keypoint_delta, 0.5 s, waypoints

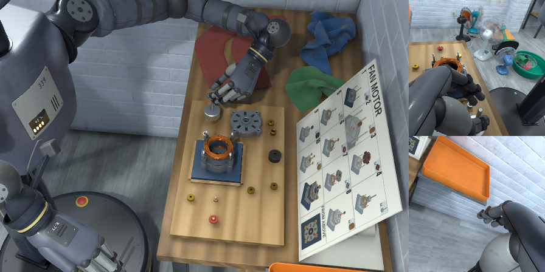R -197 772 354, 0 100 0, 92 0 -38, 96, tips 15 -12 123, 21 106 124, 4 106 125, -13 107 122, -28 104 102. L 25 920 901, -70 71 9, 13 0 99, 22, tips 15 -29 124, 23 -65 125, 6 -65 125, -10 -40 66, -22 -39 60. Camera 1049, 0 78 63, 100 0 0

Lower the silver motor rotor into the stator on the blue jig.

R500500500 L500527500501500505500499496t500500500i500501500m500500500r500500500l501500500
